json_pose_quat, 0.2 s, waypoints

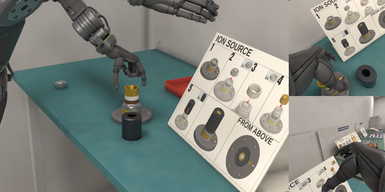R 514 -285 387, 80 17 -58, 36 -90 24, 81, tips 13 -10 103, 18 89 104, 3 90 105, -11 90 102, -24 88 86. L 475 3 132, 0 -29 -96, -99 12 -3, 45, tips 13 0 104, 12 -78 105, 5 -37 62, -8 -34 55, -18 -33 49. Base. Camera 47 -1139 575, 35 86 -37, 92 -38 0
{"right": {"position": [0.514, -0.285, 0.387], "rotation": [0.021, 0.862, 0.221, 0.456], "gripper": 0.081, "thumb": [0.013, -0.010, 0.103], "index": [0.018, 0.089, 0.104], "middle": [0.003, 0.090, 0.105], "ring": [-0.011, 0.090, 0.102], "little": [-0.024, 0.088, 0.086]}, "left": {"position": [0.475, 0.003, 0.132], "rotation": [0.099, 0.656, -0.740, 0.109], "gripper": 0.045, "thumb": [0.013, 0.000, 0.104], "index": [0.012, -0.078, 0.105], "middle": [0.005, -0.037, 0.062], "ring": [-0.008, -0.034, 0.055], "little": [-0.018, -0.033, 0.049]}, "base": [0.000, 0.000, 0.000]}

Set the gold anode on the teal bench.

{"right": {"position": [0.514, -0.285, 0.388], "rotation": [0.021, 0.862, 0.220, 0.456]}, "left": {"position": [0.486, 0.041, 0.141], "rotation": [0.152, 0.693, -0.683, 0.173], "thumb": [0.012, 0.000, 0.104], "ring": [-0.008, -0.034, 0.056], "little": [-0.017, -0.032, 0.050]}}
